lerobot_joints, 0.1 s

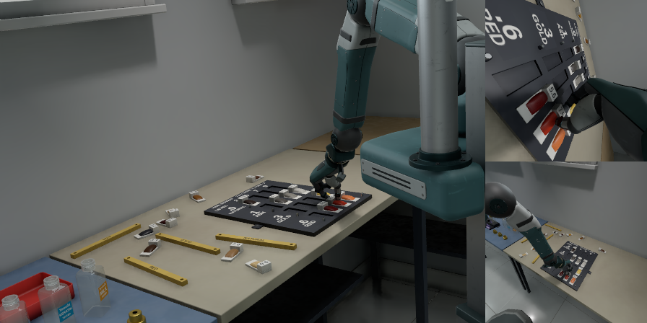R joints 0 62 101 -23 -44, 645 -9 29, 20 -42 -89, 82 56 -8, 5, tips 14 33 124, 16 62 125, 7 44 65. Torso joints 799. Base. Camera -740 707 582, 92 -30 -26, -34 -93 -11
{"j1.pos": -0.4, "j2.pos": 62.1, "j3.pos": 100.5, "j4.pos": -23.4, "j5.pos": -44.2, "grip.pos": 6, "thumb_x.pos": 14.5, "thumb_y.pos": 32.7, "thumb_z.pos": 124.2, "index_x.pos": 15.5, "index_y.pos": 61.9, "index_z.pos": 125.0, "middle_x.pos": 6.8, "middle_y.pos": 44.1, "middle_z.pos": 64.7, "t1.pos": 798.8, "forward.pos": 0.0, "left.pos": 0.0, "turn_left.pos": 0.0}

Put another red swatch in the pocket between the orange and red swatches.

{"j1.pos": -0.3, "j2.pos": 62.4, "j3.pos": 100.6, "j4.pos": -24.0, "j5.pos": -44.6, "grip.pos": 3, "thumb_x.pos": 14.8, "thumb_y.pos": 33.0, "thumb_z.pos": 124.0, "index_x.pos": 15.8, "index_y.pos": 61.8, "index_z.pos": 124.9, "middle_x.pos": 6.7, "middle_y.pos": 44.2, "middle_z.pos": 64.7, "t1.pos": 798.8, "forward.pos": 0.0, "left.pos": 0.0, "turn_left.pos": 0.0}
